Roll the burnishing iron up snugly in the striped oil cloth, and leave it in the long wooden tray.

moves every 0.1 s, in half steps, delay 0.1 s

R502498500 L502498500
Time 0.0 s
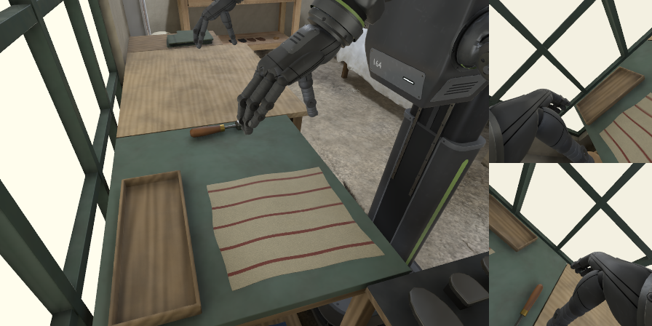C538 R478556461500600500403500474081t513490603i518589604m503590605r489590602l476588586e536515535 L508546342500600500597500526081t513510603i518411604m503410605r489410602l476412586e600490319

R502504500 L502504500
R502516500e498518498 L502516500e498518502
R502534500e498536498 L502536500e498538500
R502552500e498552500 L502552500e498552500
R502562500e498556500 L502562500e496556499
R502560500e498556500 L502560500e496554499
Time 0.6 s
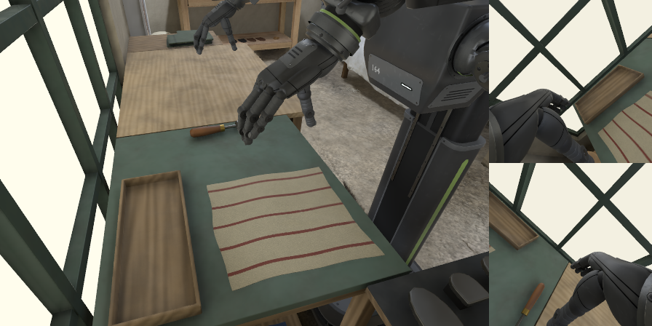C538 R477561462500600500403500474081t513490603i518589604m503590605r489590602l476588586e536520535 L508552342500600500597500526081t513510603i518411604m503410605r489410602l476412586e600495319

R504556501e498554500 L504556501e498552500
R504550501e498550500 L504550501e498550500
R502544500e498548498 L504544501e500548500
R502534500e498544498 L502534500e500546502
hold
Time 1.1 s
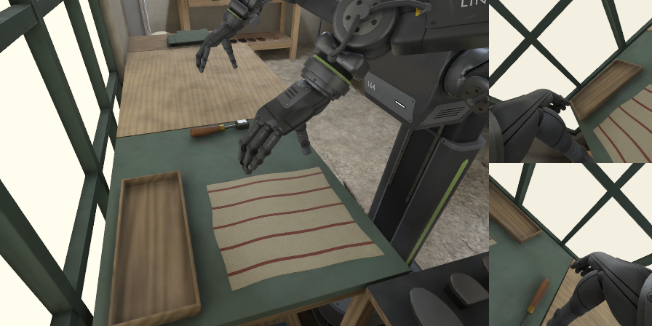C538 R478573462500600500403500474081t513490603i518589604m503590605r489590602l476588586e536531535 L508564342500600500597500526081t513510603i518411604m503410605r489410602l476412586e600506319

hold
hold
hold
hold
hold
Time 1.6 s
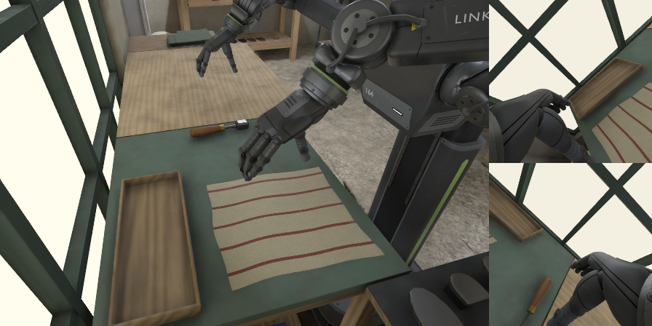C538 R478576462500600500403500474081t513490603i518589604m503590605r489590602l476588586e536535535 L508566342500600500597500526081t513510603i518411604m503410605r489410602l476412586e600510319

B495503499
B484511498
B472520497
B462527496
L514496493 B457530495
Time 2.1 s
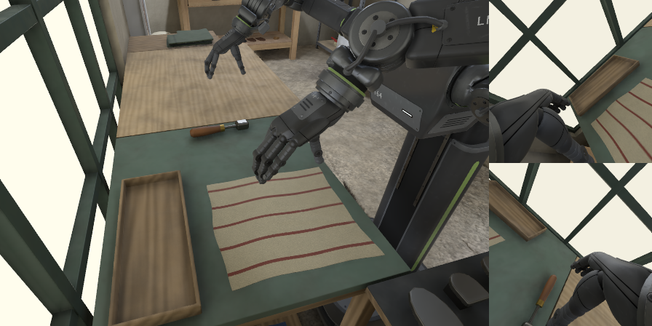C538 R486576460501600500403501475081t513490603i518589604m503590605r489590602l476588586e544535533 L516566340501600500597500525081t513510603i518411604m503410605r489410602l476412586e607510316

B458529495
B465524496
B477517497
B490507499
hold
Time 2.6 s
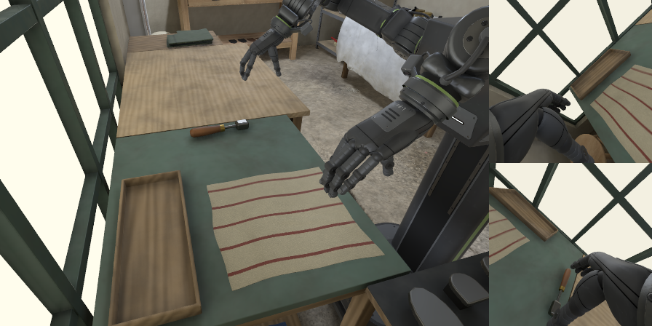C538 R509575453500600500403500476081t513490603i518589604m503590605r489590602l476588586e568535525 L537566332500600500597500524081t513510603i518411604m503410605r489410602l476412586e627510308

hold
hold
hold
hold
hold
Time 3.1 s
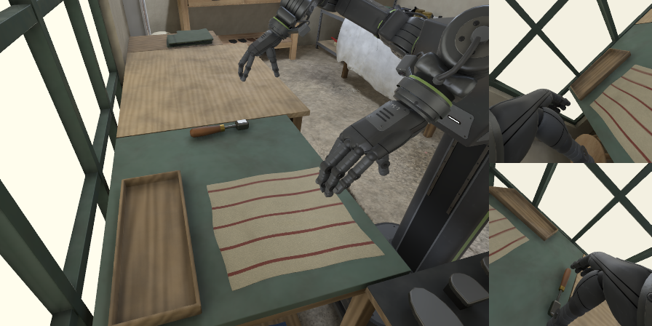C538 R508576454500600500403500476081t513490603i518589604m503590605r489590602l476588586e568535526 L535566333500600500597500524081t513510603i518411604m503410605r489410602l476412586e627510308

hold
hold
hold
hold
R495504503500510502500t500502501i500498501m500497500r500497500l500498501 L516508493t500498501i500502501m500503500r500503500l500502501
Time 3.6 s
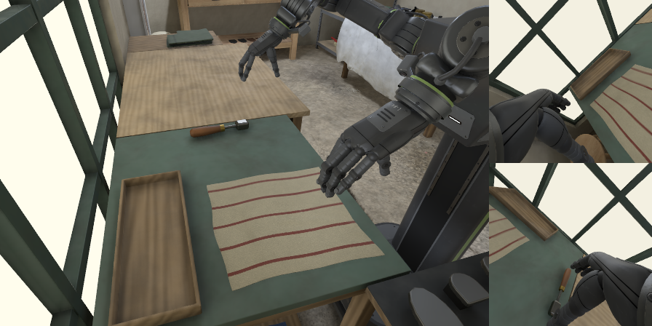C538 R508576453500600500403500476081t513490603i518589604m503590605r489590602l476588586e568535525 L536566333500600500597500524081t513510603i518411604m503410605r489410602l476412586e627510308

R487512506498520502500t500508501i500492501m500492500r500492500l500494503 L526518483t500492501i500508501m500508500r500508500l500506503
R480520508496532501500t500511501i500488501m500488500r500488500l500492504 L538528475500502500500t500489501i500512501m500512500r500512500l500508504
R476524509495540503500t500512500i500488500m500488500r500488500 L543532470t500488500i500512500m500512500r500512500
R471528511495544503500t500512500i500489500m500488500r500488500l501494503 L550536465502502500500t500488500i500511500m500512500r500512500l501506503
R469528512495546503500t500506500i500498500m500498500r500494500l501494502 L554540462t500498500i500501500m500501500r500506500l501507502
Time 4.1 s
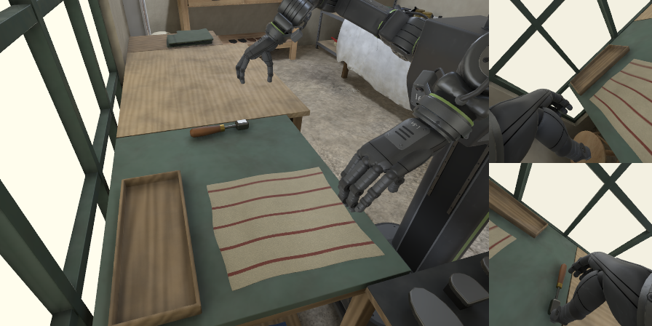C538 R504579455499600498400499495062t513502604i518576605m503577605r490577602l476580590e567535524 L542571329500600500597500523062t513498604i518424605m503423605r490423602l476420590e633514305

R469530512495546503500t501521499i500489500m500493500r500496500l500493502 L559542461500502500500t500487500i500507500m500505500r500507500l500509502
R469530512495548505500t500502500i500498500m500497500l500495501e477488471 L559544459500502500500t500497500i500502500m500502500r500502500l500504501
R469530512495548505500t500513499i500493500m500495500e476480465 L559544459t500496500i500504500m500505500r500503500l500503500
R469528512495546505500t499493500i500502500m500499500r500499500e477482463 L559546459500502500500t500494500i500504500
R469528512495546503500i500502500e475488462 L561544459t501479496i500511499m500506499
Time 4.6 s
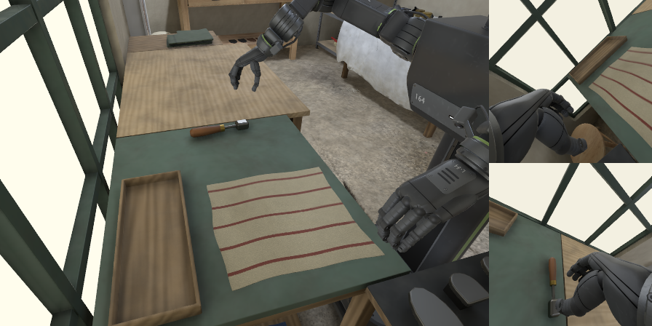C538 R497586457495600495405497531040t513516604i518567606m503569605r490571602l477572592e562534518 L554581320499600501598501522047t513490605i518430606m503430605r490430602l477429592e646529296

R471528513495546503500t500492500m500501500e476484458 L558544465500504498500t500498500i500501500m500501500e541720478
R471528513495546503500e474486456 L552548476502506498500t500506500m500501500e523734498
R469528512495546503500e474494456 L549556487502506498500e522690521
R469530514495546503500e473492452 L542554502502506498500e532606523
R469530514495546503500e473492450 L531546520502506500500e531542516
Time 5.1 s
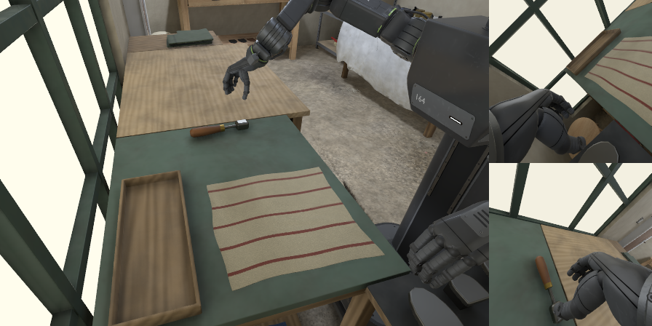C538 R490592459492599493419497558049t513509604i518570606m503570605r490571602l477572592e556531510 L564590314499600503598501519042t513487604i518433606m503432605r490431602l477430592e655571293

R471528515495546505500e473500450 L512534541502508500500e518480500
R469528514495546505500e474502448 L494526560502510500500e497436485
R469530514495546503500e474502444 L482520570502510500500e476400477
R469532512495546503500 L475514575504510501500
R471552511495542503500 L476512569504508501500
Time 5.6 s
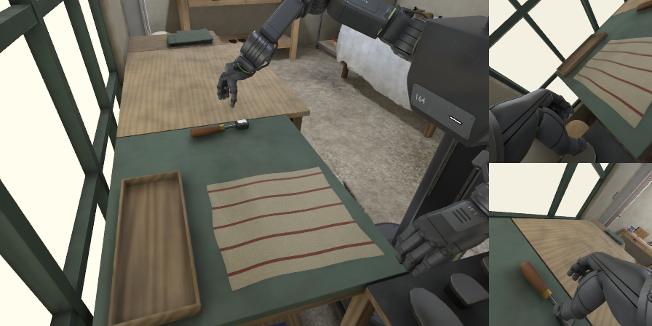C538 R483599462487599493444498583049t513509604i518570606m503570605r490571602l477572592e551530499 L566598323499600504599501513044t513489604i518432606m503432605r490431602l477430592e657568293

R476574509495538503500 L477508563504506501500
R484584507497526504500 L481506555504506503500
R493578505 L482506548
R501552504 L489504533
R504524503500500500500 L497500518502502500500
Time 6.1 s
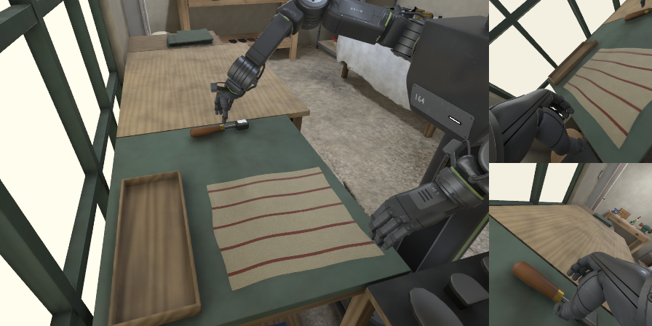C538 R478613464484598494466500594049t513509604i518570606m503570605r490571602l477572592e545539490 L561600336498600506600501508044t513489604i518432606m503432605r490431602l477430592e646542292

hold
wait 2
R502500500
hold
hold
L504498503
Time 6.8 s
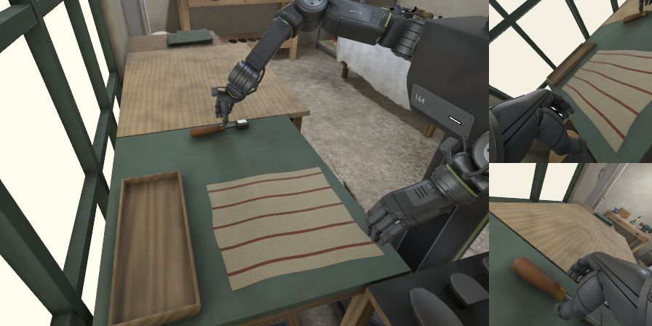C538 R478617464484598494466500594049t513509604i518570606m503570605r490571602l477572592e545540490 L560601338498600507600501507044t513489604i518432606m503432605r490431602l477430592e644539293

hold
hold
L502498500
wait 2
R502514502
R502530502
R502538502
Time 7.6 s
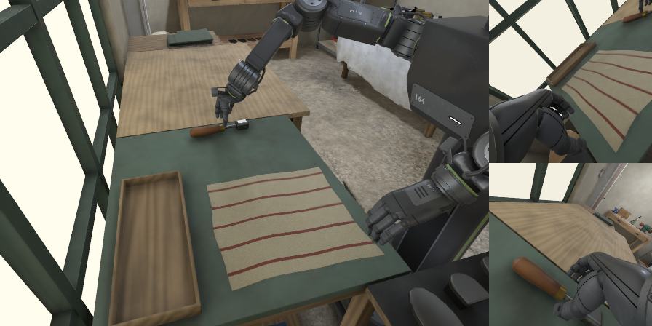C538 R478617464484598494466500594049t513509604i518570606m503570605r490571602l477572592e544541490 L560600338498600507600501507044t513489604i518432606m503432605r490431602l477430592e644539293

R502532500
R502526500
R502520500
R502520502
R502518502
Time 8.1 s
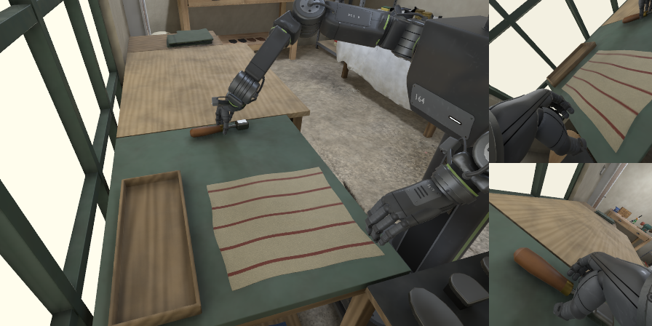C538 R478624464484598494466500594049t513509604i518570606m503570605r490571602l477572592e543545488 L560600338498600507600501507044t513489604i518432606m503432605r490431602l477430592e644539293

R502512502
R502506500
hold
hold
R502496502t500506500i500496499m500495500r500495500l500496500
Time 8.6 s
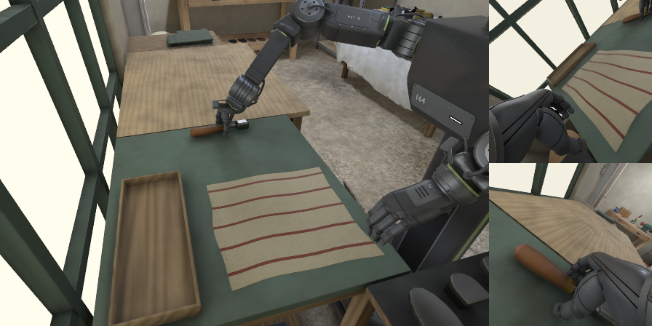C538 R478626464483598495466499594049t513509604i518570606m504570605r490571602l477572592e543546488 L560600338498600507600502507044t513489604i518432606m503432605r490431602l477430592e644539293

R502490502
R502488500i500495500r500495500l500496500
R502490500t500504500i500496500m500496500r500495500l500496500
Rt500504500i500496500m500496500r500495500l500496500
Ri500495500m500496500r500495500l500496500
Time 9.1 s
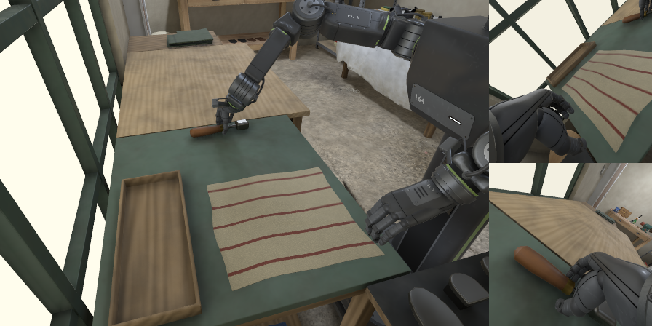C538 R478625464484598494466500594037t513515604i518564605m504564605r490564602l477566592e543545488 L560600338498600507600501507044t513489604i518432606m503432605r490431602l477430592e644539293

Rt500504500m500496500r500495500l500496500
Rt500504500i500496500m500496500r500495500l500496500
Rt500504500i500496500m500496500r500495500l500496500
Rt500504500i500496500m500496500r500495500l500496500
Rt500504500i500501500m500496500r500495500l500495500
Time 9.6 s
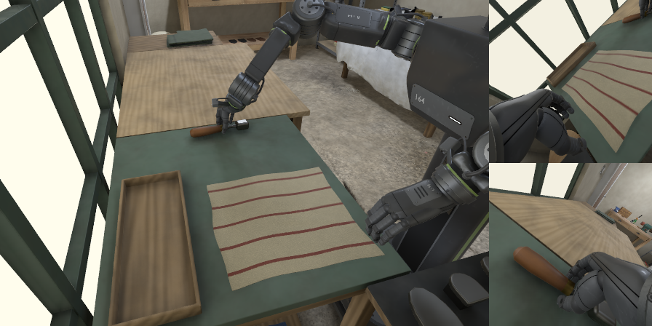C538 R478625464484598494466500594026t513520604i518559605m504559605r490556602l477560592e543545488 L560600338498600507600501507044t513489604i518432606m503432605r490431602l477430592e644539293

Rt500504500m500496500r500495500l500495500
Rt500504500m500501500r500495500l500495500
Rt500502499i500498500m500499500r500500499l500498500
Rt500509497i500494499m500498499r500501500
Rt501514495i500491498m500495498r500502500
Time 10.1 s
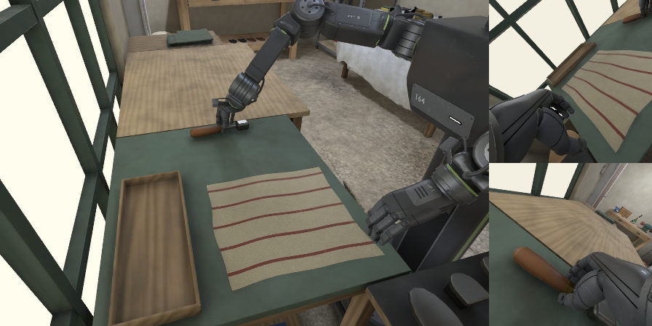C538 R478625464484598494466500594022t513523605i518560605m504557605r490550602l477554592e543545488 L560600338498600507600501507044t513489604i518432606m503432605r490431602l477430592e644539293

Rt501516495i500491498m500494498
Rm500494498l500499500
hold
R502496502i499491498m500494498r500499500
R502482502
R502462498
R509436487500494500500e509462506
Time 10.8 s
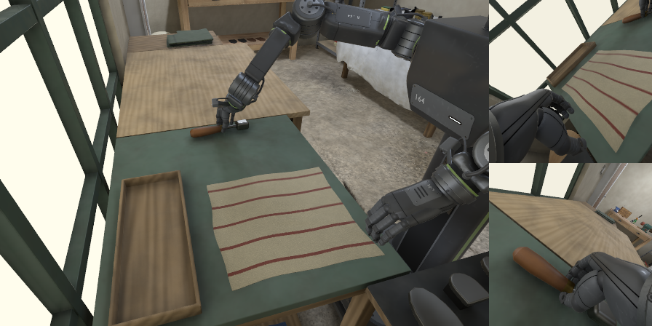C538 R478624464484599494466500594019t513525604i517557605m503556605r490552602l477553592e543545489 L560601338498600507600501507044t513489604i518432606m503432605r490431602l477430592e644539293

R520420473500486500500e513448507
R535434446500474500500
R548460422500464500500
R557484405500458500500
R560494402500456500500
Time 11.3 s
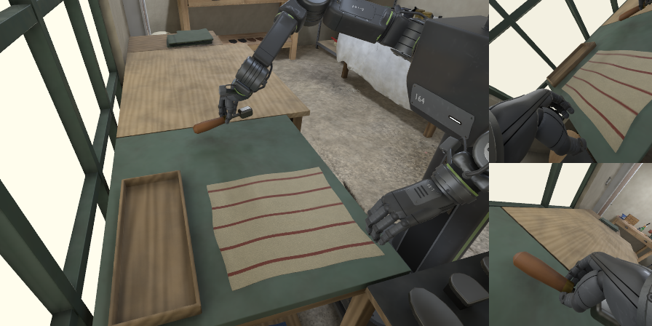C538 R481613458484599493457500590019t513525604i517557605m503556605r490551602l477553592e546536490 L560600338498600507600501507044t513489604i518432606m503432605r490431602l477430592e644539293

R561498400500454500500
R560498402500454500500
R561498400498454500500
R561498400498454500500e496488458
R561498400498454500500e497488455
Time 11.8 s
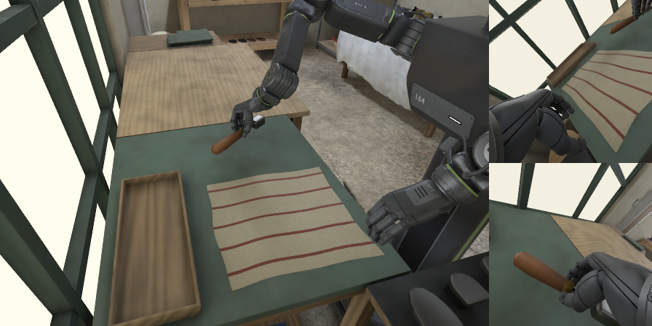C538 R494612436487599489430499571019t513525604i517557605m503556605r490551602l477553592e545533484 L560600338498600507600501507044t513489604i518432606m503432605r490431602l477430592e644539293

R561496400500454500500
R560496402500454500500
R560498402498454500500
R558498401498454500500
R560498402498456500500
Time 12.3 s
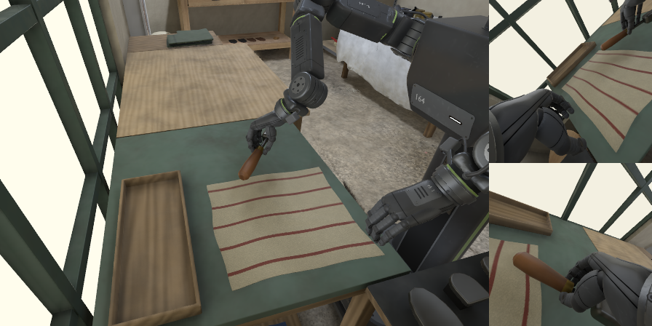C538 R508612412493599485408499540019t513525604i517557605m503556605r490551602l477553592e545531474 L560601338498600507600501507044t513489604i518432606m503432605r490431602l477430592e644539293

R558496401500456500500
R560498402500454500500
R558496401498454500500e497522453
R558498401498454500500e497528453
R557506405498456500500e495542454
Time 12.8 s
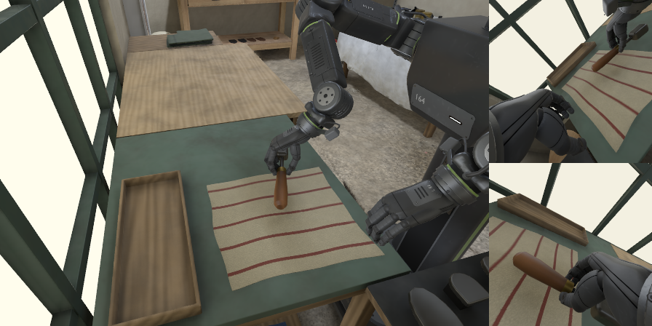C538 R521612390498599484400499507019t513525604i517557605m503556605r490551602l477553592e544532462 L560601338498600507600501507044t513489604i518432606m503432605r490431602l477430592e644539293

R554516413498458500500e495550454
R539532436498470500500e495550464
R523542466498482500500e495546475
R511536488
hold
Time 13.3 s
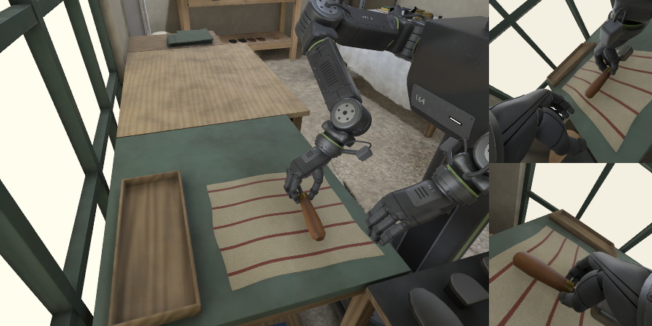C538 R531617373503599484402500480019t513525604i517557605m503556605r490551602l477553592e544542453 L560601338498600507600501507044t513489604i518432606m503432605r490431602l477430592e644539293

R502504502
hold
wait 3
R499494504
hold
hold
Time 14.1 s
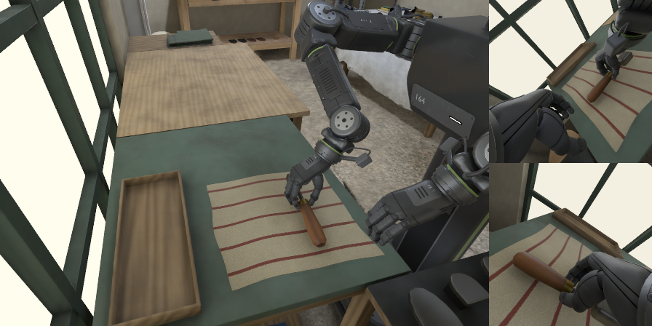C538 R531620372504598483402500479019t513525604i517557605m503556605r490551602l477553592e543544453 L560601338498600507600501507044t513489604i518432606m503432605r490431602l477430592e644539293

hold
R502502502500504500500
R504506503500508500500
R504510503500512500500
R504510503500512502500
R504514503500510500500
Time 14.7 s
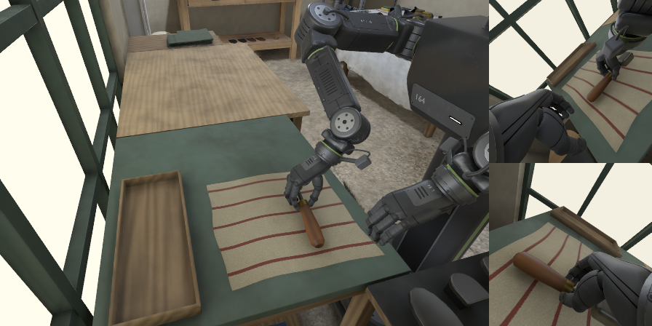C538 R531621372503599483401500483019t513525604i517557605m503556605r490551602l477553592e543544452 L560601338498600507600501507044t513489604i518432606m503432605r490431602l477430592e644539293

R503516505500508500500
R501512504
R502504502
hold
Rt501514496m501493498
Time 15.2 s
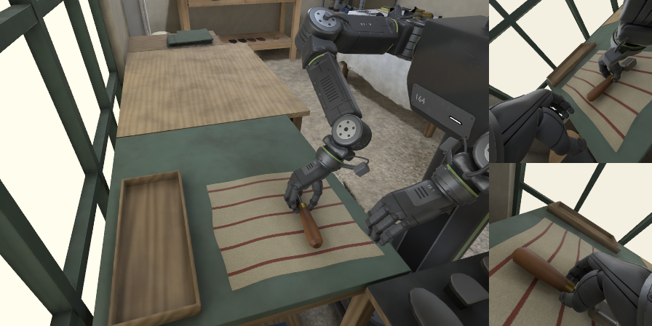C538 R531624373502599483401500488019t512525604i517557605m503557605r490551602l477553592e543547450 L560601338498600507600501507044t513489604i518432606m503432605r490431602l477430592e644539293

hold
R502498502t501510497i500493498m500495498 L502500502
Rt500504499i500498499m500498499 L502510509
Rt500499500i500501500m500501500r500501500l500501500 L503522515
Rt500499500i500501500m500502500r500502500l500502500 L502530519
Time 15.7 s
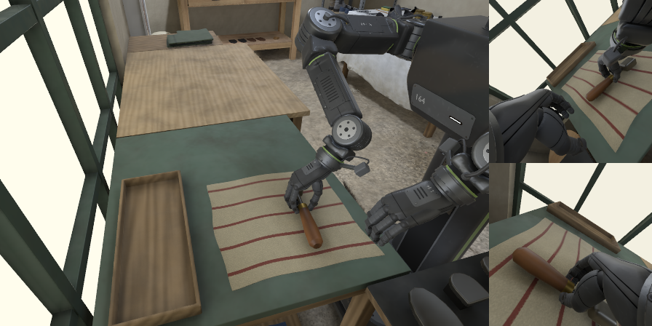C538 R531624372502599483401500488020t512524604i517557605m503557605r490551602l477553592e543547450 L560602338498600507600501507044t513489604i518432606m503432605r490431602l477430592e643539293

Rt500499500i500502500m500502500r500503500l500503500 L502534519
Rt500498500i500503500m500503500r500503500l500503500 L502538521
R502496502t500494500i500506500m500506500r500507500l500507500 L502542523
R502472502t500488500i500510500m500509500r500510500l500512500 L501546527
R504448509500498500500i500507500r500511500 L503548527
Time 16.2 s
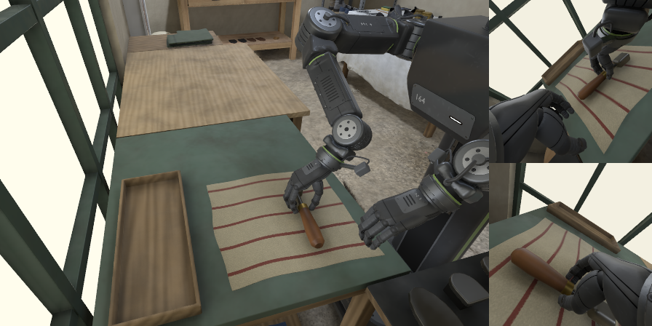C538 R531624373502599483401500488030t512520604i517562605m503562605r490557602l477559592e543547450 L560610342498600507600501507044t513489604i518432606m503432605r490431602l477429592e637537293

R515440540502490502500r500509500l500508500 L502540523
R528450575506482503500l500504500 L503534517
R539468603507476504500r500503500 L502526513
R544486619509474504500 L502526511
R545508621510472502500 L502522509
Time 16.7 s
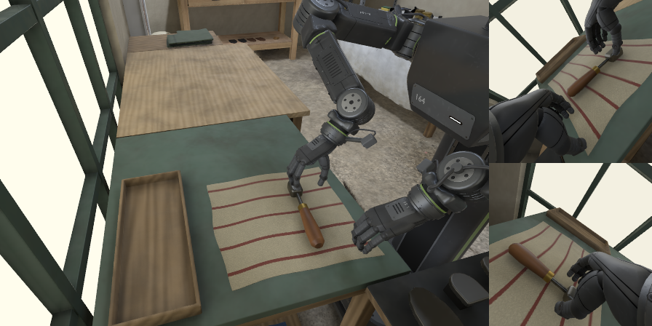C538 R535614385501599486403498478045t512511604i517568605m503568605r490568602l477570592e543538461 L560618346498600507600501507044t513489604i518432606m503432605r490431602l477429592e629539294

R545524615510472502500 L501520506e479502504
R540532598510478502500 L501518504e478496506
R532534576508482502500 L502518502e478496508
R521534549 L502516502e480494506
R511536529504494501500 L502516500e480498508
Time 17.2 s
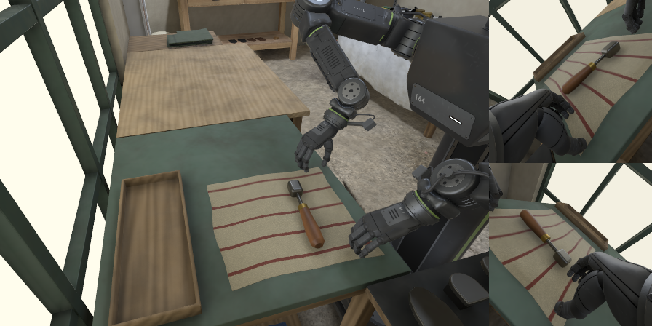C538 R543618405501600492407498462045t512511604i517568605m503568605r490568602l477570592e543537480 L560623347498600507600501507044t513489604i518432606m503432605r490431602l477429592e625540295

R506536513 L502516502e480496506
R503534507 L502516502e480496506
R502524502
R502512502 L502504500
hold
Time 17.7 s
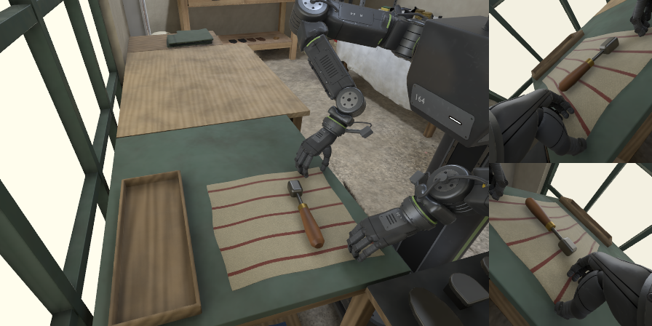C538 R544626408501600494409498460045t512511604i517568605m503568605r490568602l477570592e542542481 L560626347498600507600502507044t513489604i518432606m503432605r490431602l477429592e621539296

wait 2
Rt500503500i500497500m500497500r500497500l500499500 Lt500497500i500503500m500502500r500503500l500503500
R500502500t500505500i500495500m500495500r500495500l500497500 L500502500t500495500i500505500m500505500r500505500l500505500
R496504499r500495500 L496504499i500505500r500505500l500505500
R496504499t500505500i500495500m500495500r500495500l500497500 L494504501t500496500i500506500r500505500l500505500
R494504501i500495500m500495500r500495500l500497500 L494506499t500496500i500506500m500504501r500505500l500505500
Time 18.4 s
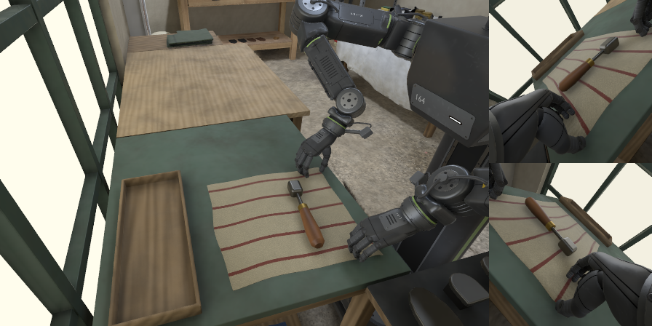C538 R544626408500600493409498460038t512514604i517564605m503565605r490564602l477568592e542542481 L560626347498600507600502507038t513486604i518436606m504435605r490435602l477434592e621539296

R494504501t500504500i500495500r500495500l500497500 L494504499i500506500m500504501r500505500l500505500
R494506501t500504500i500495500m500496500r500495500l500497500 L494504499t500495500i500506500m500504501r500505500l500505500
R494506499500500498500i500495500m500496500r500495500l500497500 L494506499t500495500i500506500m500504501r500505500l500505500
R494506499t500504500i500495500m500496500r500494500l500497500 L494506499t500495500i500506500m500504501r500505500l500505500
R492506498t500505500i500495500m500496501r500494500l500496500 L494506499t500495500i500507500m500504501r500505500l500505500
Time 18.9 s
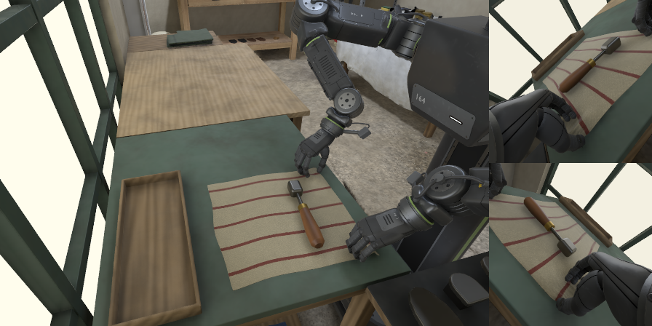C538 R543626408501600494409498459030t512516604i517557605m504560605r490557602l477563592e542542481 L558626347498600506600502507029t513484605i518444606m504440605r490443602l477441592e620539297

R492504500i500495500m500496501r500494500l500496500 L494506497t500494499i500507499m499505500r500505500l500505500
R492506500t500506500i500495500m500496501r500494500l500496500 L494506497t500494499i500507499m499505500r500505500l500505500
R494506501t500506500i500495500m500496501r500494500l500495500 L494504497t500494500i500507500m500504501r500505500l500505500
R494506501t500506500i500495500m499496501r500494499l500495500 L496504497m500504501r500505500l500505500
R494506501t500507500i500494500m499496501r500494499l500494500 L496504497t500496500i500506499m500504501r500505500l500505500
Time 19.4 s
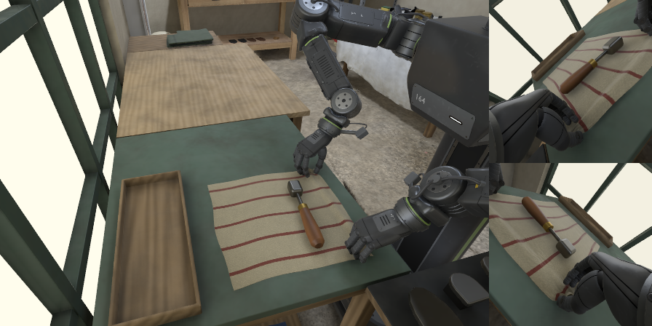C538 R541626408501600494409499459020t513519605i517550605m504554605r489549603l477558592e542542481 L557626346498600507600502507014t513477604i518453606m504448605r490450602l477449592e619538297

R492504500t500507500i500494500m500496501r500494500l500494500 L494506499t500495500i500507498m500504500r500505500l500505500
R492506500t500507499i500494499m500496500r500495500l500494500 L494506499t500494500m500504500r500506500l500505500
R492506500t499508499i500494498m500495500r500495500l500494500 L494504497m500504501r500506500l500505500
R494506501t499507499i500495498m500496500l500494499 L495506497t500492499m499504500r500506500l500505500
Rm500496501l500494499 L495506497t499491499m499504500
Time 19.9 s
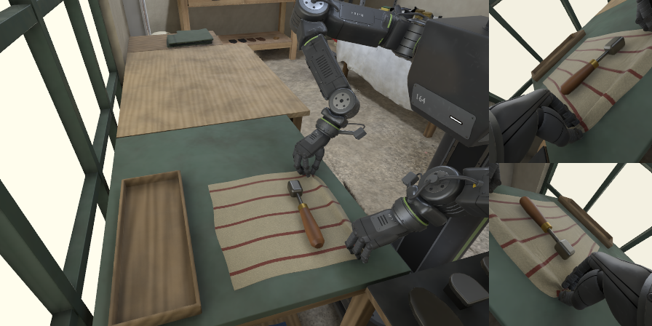C538 R540626407501600494409499459006t513526605i518541605m504547605r489541602l477548592e542542481 L556626346498600507600502507006t513475605i518460605m504453605r489458603l476457592e618538297

Rt499503499m500496500l500494500 Lt499496499m500505500
Rt500505499i500501501m499500500 Ll501501500
R499506504500500500500t501520493i499494497m500497498 Lm500505500
Rt504535484i498486493m500493496 Lt500485496i499506498m500501499
Rt506542474i498480488m501489494 Lt502470488i498513494m500504497
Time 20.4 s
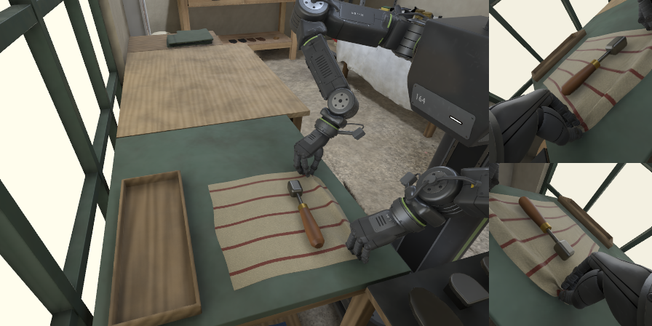C538 R539626407501600493409499459002t513528605i518541605m503545605r489539602l476541592e542542481 L555626346498600507600502507002t513475605i518461605m504459605r490462603l477460592e617537298

Rt505539475l500499500 Lt505458477i496520488m501508494
Ri497477488 Lt506457473i496523486m501509494
Rt506535477 Lm501508495
Ri497477487 Lt506459474
Rt506535477m499488494
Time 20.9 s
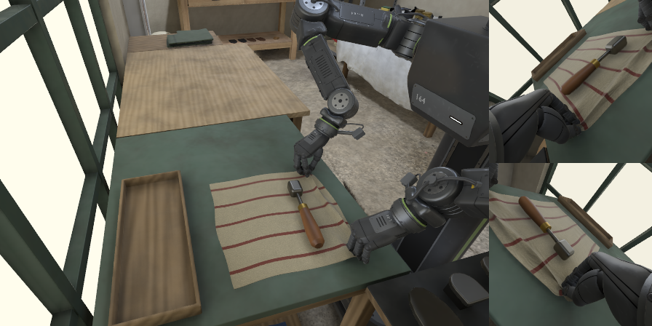C538 R539626407501600493409498459000t512535603i518541605m505545605r489539602l476540592e542542481 L555626346498600507600501507000t513470605i518459605m503460604r490462603l477460592e618538298

Lm500509495
hold
hold
Lt506459474
hold
